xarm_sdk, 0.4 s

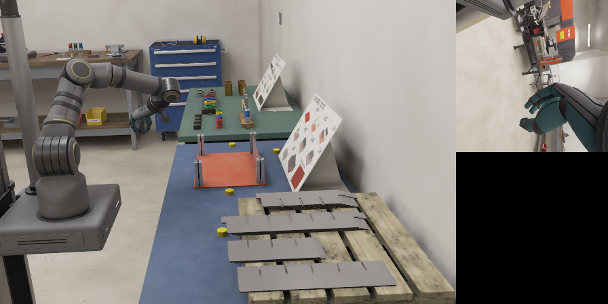R 219 447 985, -7 51 -86, -99 3 10, 18, tips 12 25 104, 20 55 105, 6 55 105. Base. Camera 481 -1204 1444, 2 95 -32, 100 -4 -3
arm.set_servo_cartesian([219.3, 447.1, 985.3, 173.4, 30.5, -94.9])
arm.set_gripper_position(186)
arm.move_thumb(12.3, 24.5, 104.4)
arm.move_index(20.2, 54.7, 105.4)
arm.move_middle(5.6, 54.8, 105.3)
base.move(0.0, 0.0, 0.0)

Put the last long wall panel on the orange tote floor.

arm.set_servo_cartesian([218.9, 447.0, 985.5, 173.4, 30.5, -94.9])
arm.set_gripper_position(189)
arm.move_thumb(12.4, 24.3, 104.4)
arm.move_index(20.3, 54.7, 105.4)
arm.move_middle(5.6, 54.0, 105.3)
base.move(-1.4, -110.7, 0.1)
